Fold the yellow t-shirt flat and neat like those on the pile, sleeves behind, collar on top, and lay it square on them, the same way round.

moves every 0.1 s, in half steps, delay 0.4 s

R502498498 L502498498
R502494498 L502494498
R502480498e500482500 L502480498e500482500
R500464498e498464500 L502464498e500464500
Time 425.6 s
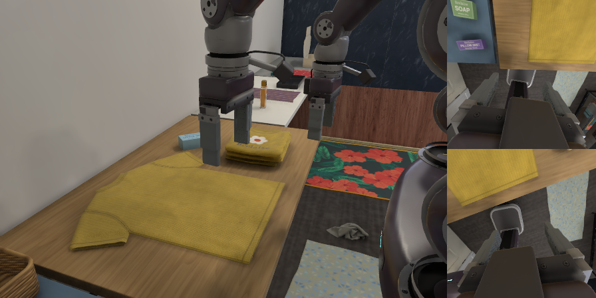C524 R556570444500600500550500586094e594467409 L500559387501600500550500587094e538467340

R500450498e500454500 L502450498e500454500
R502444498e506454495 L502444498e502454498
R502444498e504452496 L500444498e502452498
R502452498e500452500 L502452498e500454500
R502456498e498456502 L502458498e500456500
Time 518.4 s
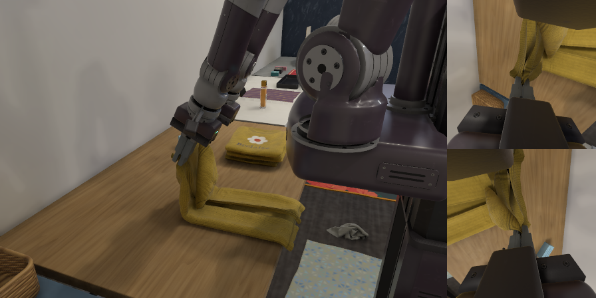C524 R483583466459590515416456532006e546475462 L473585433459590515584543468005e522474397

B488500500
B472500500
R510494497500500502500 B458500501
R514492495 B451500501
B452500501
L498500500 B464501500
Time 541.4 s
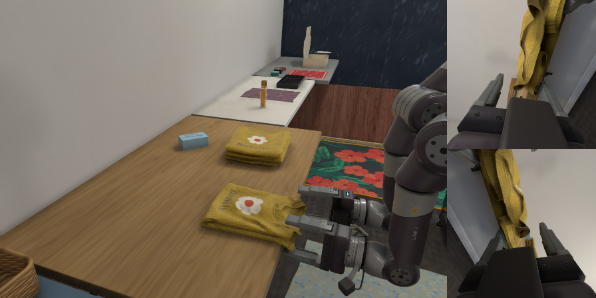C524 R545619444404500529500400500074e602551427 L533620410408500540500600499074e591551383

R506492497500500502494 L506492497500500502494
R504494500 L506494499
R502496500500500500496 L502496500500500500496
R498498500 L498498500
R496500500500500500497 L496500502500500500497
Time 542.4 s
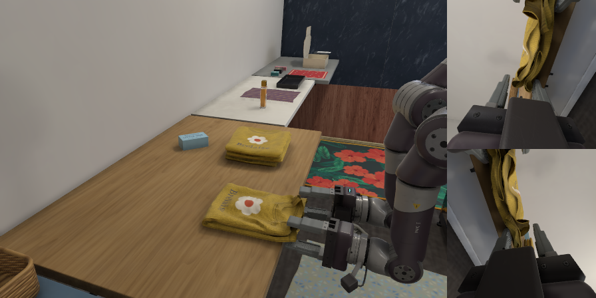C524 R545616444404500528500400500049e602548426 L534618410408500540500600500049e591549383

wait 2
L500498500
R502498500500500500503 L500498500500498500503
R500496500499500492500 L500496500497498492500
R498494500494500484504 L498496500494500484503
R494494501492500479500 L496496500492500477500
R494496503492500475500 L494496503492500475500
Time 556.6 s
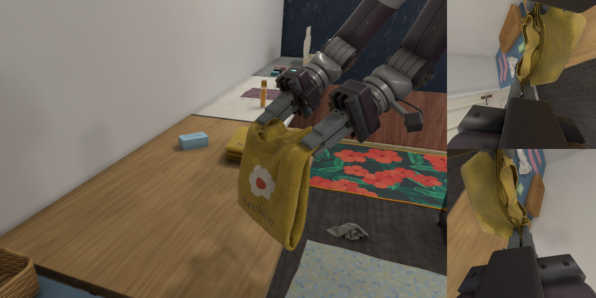C524 R517556417428553454454415475008e605475437 L535557386423552464546585525008e602466381

R496496474500484500500 L511496487500484500500
R498496478500486500500 L509496487502486500500
R500496482500490500500 L507496489502490500500
R501496490 L505496493500494500500
hold
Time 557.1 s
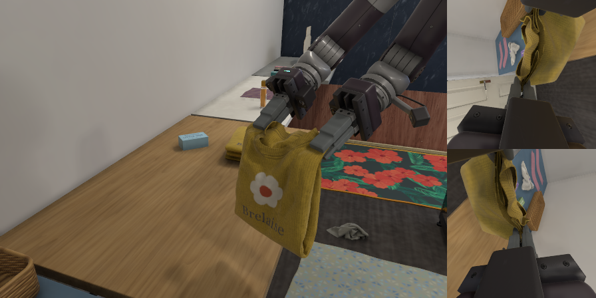C524 R515555408437553443459415467008e602478436 L538556382431553451542585533008e602467382

R502498500500498502500
hold
hold
hold
hold
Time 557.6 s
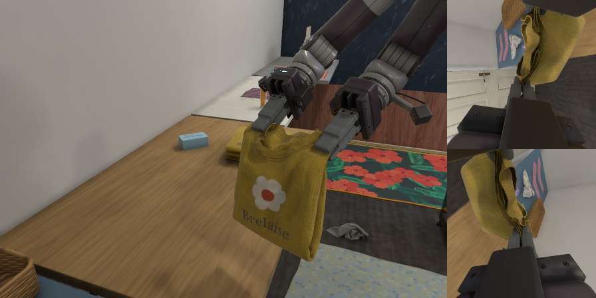C524 R514555405442553438461415464008e600480436 L539556380435553446539585536008e602467383

B500498501
B501494502
B502488505
B504481507
R505498506500500500500 B505475510
B506469512
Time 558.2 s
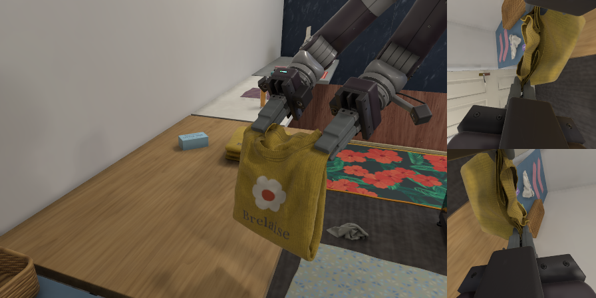C524 R514555405442553438462415464008e600480436 L539556380435553446539585536008e602467383

B507464514
B508459516
B509455518
R502498500 B510449520
B512444522
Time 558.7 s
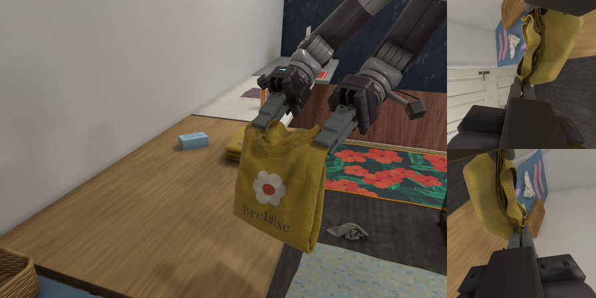C524 R515555411444553436462415462008e600480445 L540556386436553444538585537008e603467392

B512441524
B513438525
B514434526
B515431527
B515430528
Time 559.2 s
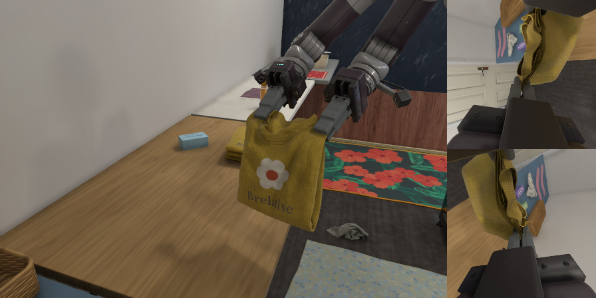C524 R517555425449553433465415460008e600480465 L544556403440553440536585540008e606467412

B515428529
B516426530
B516425530
B516425530
B515426529
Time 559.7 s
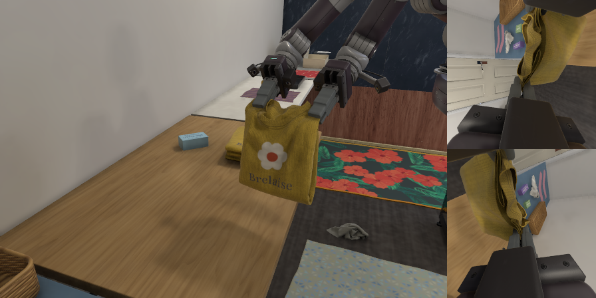C524 R517555446455553428469415457008e596480493 L546556426446553434532585543008e607467441

B516426529
B516427529
B515429528
B514431527
B514435526
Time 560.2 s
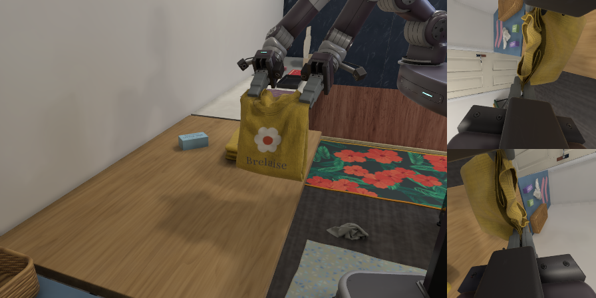C524 R516555469463553423474415454008e589480524 L547556453454553429527585546008e606467474

B513437525
B512440524
B511445522
B511450520
B510454519
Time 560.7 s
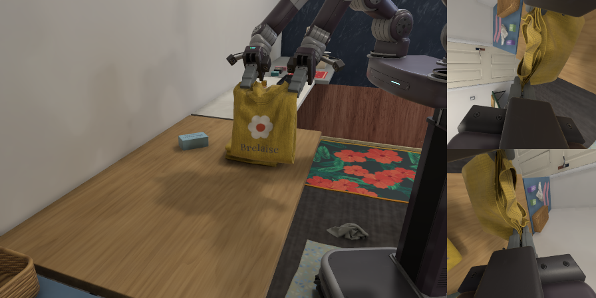C524 R512555491471553420479415452008e579480553 L544556478461553424522585548008e601467505

B508458517
B507463515
L504498498500500502500 B506469512
B505474510
B504480508
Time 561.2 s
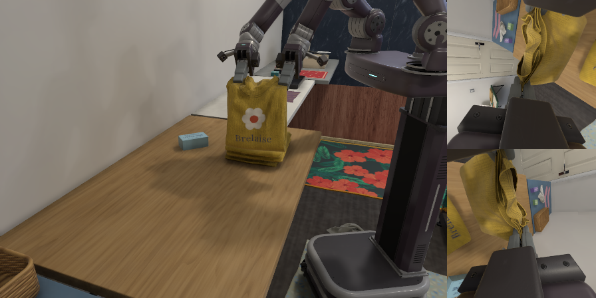C524 R507555507478553418483415450008e569480574 L541556497468553422518585550008e595467528

B503486506
B501493503
hold
hold
hold
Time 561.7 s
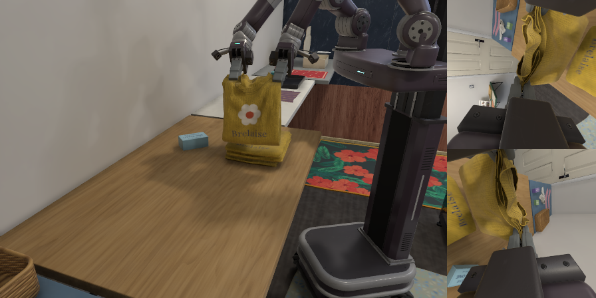C524 R504555516482553417485415449008e563480586 L538556507471553420515585551008e591467541

hold
hold
hold
hold
hold
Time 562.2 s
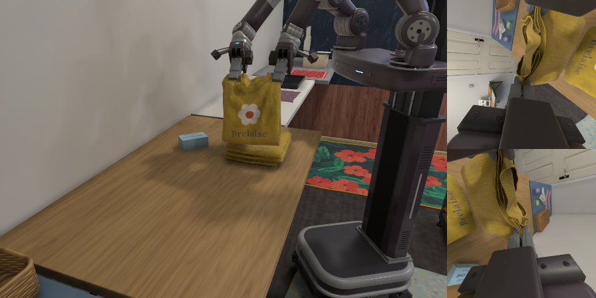C524 R504555516482553417485415449008e563480587 L538556507471553420515585551008e591467542

hold
hold
hold
hold
hold
